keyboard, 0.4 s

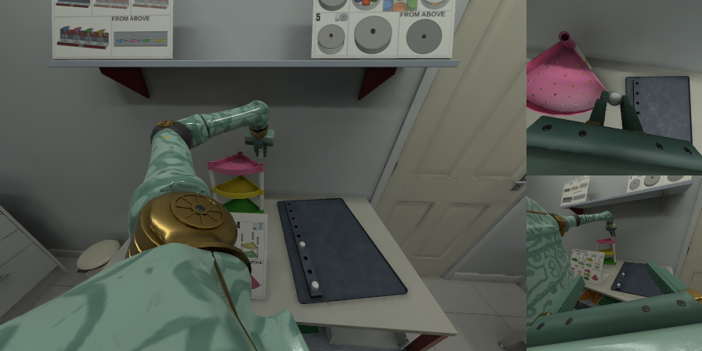R 356 252 -106, -40 7 91, 90 -17 41, 110. L -9 325 703, 5 91 41, 99 1 -15, 24. Base. Head 66 32. Camera 695, 0 53 85, 100 0 0

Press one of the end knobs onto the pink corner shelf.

L> a1 f15 s5 j1 x24
